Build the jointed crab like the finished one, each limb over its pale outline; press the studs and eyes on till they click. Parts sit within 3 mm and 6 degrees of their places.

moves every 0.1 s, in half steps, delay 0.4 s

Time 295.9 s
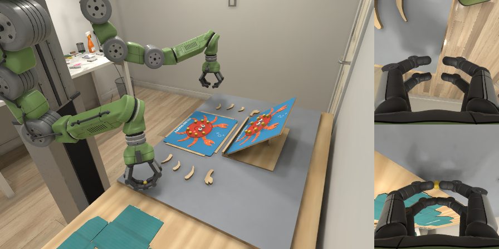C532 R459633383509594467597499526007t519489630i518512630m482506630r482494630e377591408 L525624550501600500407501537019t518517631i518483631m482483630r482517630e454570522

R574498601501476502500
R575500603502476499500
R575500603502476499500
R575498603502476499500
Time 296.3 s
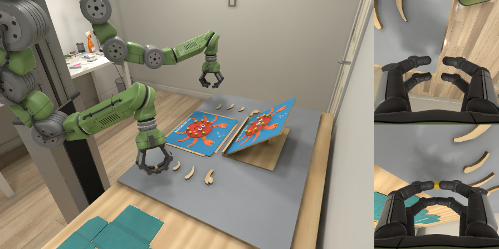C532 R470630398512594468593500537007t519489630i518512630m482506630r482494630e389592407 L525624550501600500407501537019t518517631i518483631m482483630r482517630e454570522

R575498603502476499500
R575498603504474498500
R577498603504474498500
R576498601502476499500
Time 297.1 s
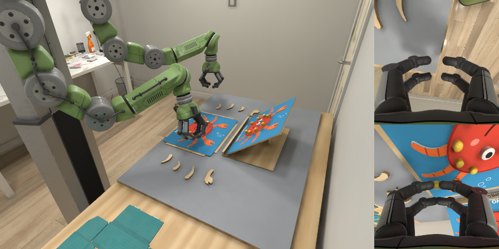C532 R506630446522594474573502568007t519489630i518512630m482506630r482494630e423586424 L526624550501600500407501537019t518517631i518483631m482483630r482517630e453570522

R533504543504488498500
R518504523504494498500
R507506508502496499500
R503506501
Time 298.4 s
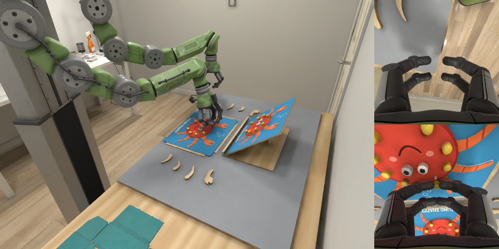C532 R520632466527594479561500579007t519489630i518512630m482506630r482494630e438575437 L526624550501600500407501537019t518517631i518483631m482483630r482517630e453570522

R493508499499500498500
R495508498
R497506497
R497506497
R497506499
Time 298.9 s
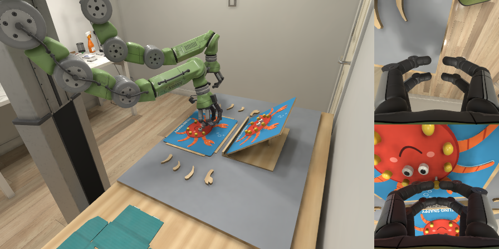C532 R520633466527594479561500579007t519489630i518512630m482506630r482494630e437576437 L526624550501600500407501537019t518517631i518483631m482483630r482517630e453570522

R497504499
hold
hold
hold
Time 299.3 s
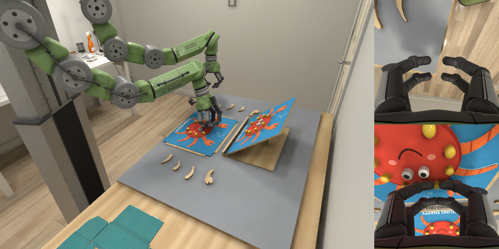C532 R520635466528594479561500579007t519489630i518512630m482506630r482494630e437576437 L525624550501600500407501537019t518517631i518483631m482483630r482517630e453570522

Rt500502499i500496498m500495498r500505498
Rt500499500i500499500m500499500r500501500
Ri500501500m500501500r500499500
Rt500498500i500502500m500502500r500498500
Rt500498499i500503499m500502499r500498499
Rt500497499i500503499m500503499r500497499
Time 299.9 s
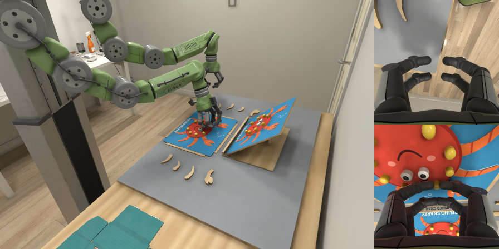C532 R520635466528594479561500579008t519488631i518512630m482506631r482494631e437576437 L525624550501600500407501537019t518517631i518483631m482483630r482517630e453570522

Rt500497500i500504500m500508500r500492500
Rt500499501i500502501m500507500r500493500
Ri500500501
Ri500498501
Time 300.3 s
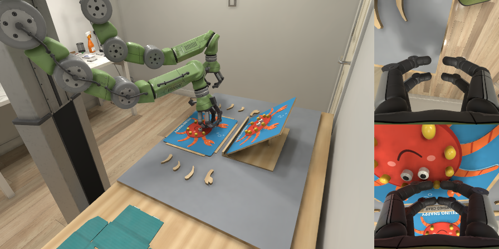C532 R520635466528594479561500579013t519486630i518515630m482508630r482492630e437576437 L526624550501600500407501537019t518517631i518483631m482483630r482517630e453570522

R497496499504500505500
R499494498512500514500i500499500
R502492495518500523500
R502492495519500525500
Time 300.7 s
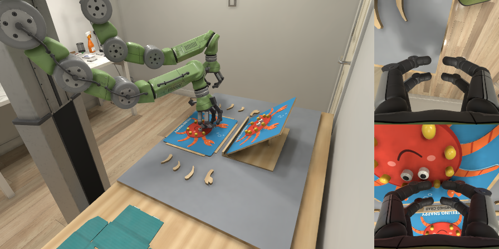C532 R520635466528594479561500579016t519485631i518517630m482515631r482485630e437576437 L526624550501600500407501537019t518517631i518483631m482483630r482517630e453570522

R500494496519500525500
R501496497519500525500
R501496497517500519500
hold
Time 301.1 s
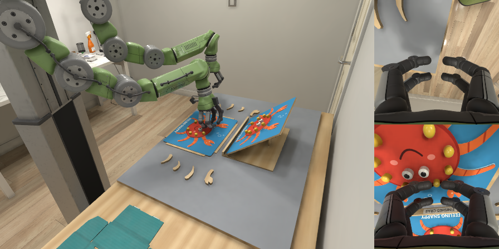C532 R520634466514598489561500579015t519485631i518515631m482515631r482485630e443573435 L526624550501600500407501537019t518517631i518483631m482483630r482517630e453570522

hold
R497498499500500500500
hold
hold
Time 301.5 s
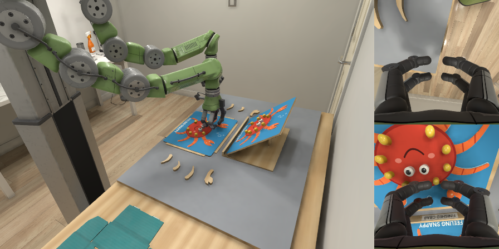C532 R520634466501600500561500579015t519485631i518515631m482515631r482485630e449568433 L526624550501600500407501537019t518517631i518483631m482483630r482517630e453570522

R497498497t500505500i500495500m500495500r500505500
R497498497501500502500
Rt500505500i500495500m500495500r500505500
R497500499t500504500i500495500m500495500r500505500
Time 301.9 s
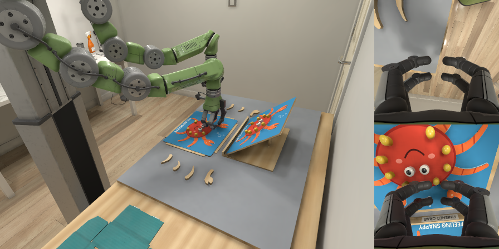C532 R520634466500600500561500579015t519485631i518515631m482515631r482485630e449568434 L525624550501600500407501537019t518517631i518483631m482483630r482517630e453570522

Rt500503500i500495500m500495500r500505500
R497502499t500504500i500495500m500495500r500505500
R497510497t500504500i500495500m500496500r500504500
R497518497t500501498i500497498m500497498r500503498
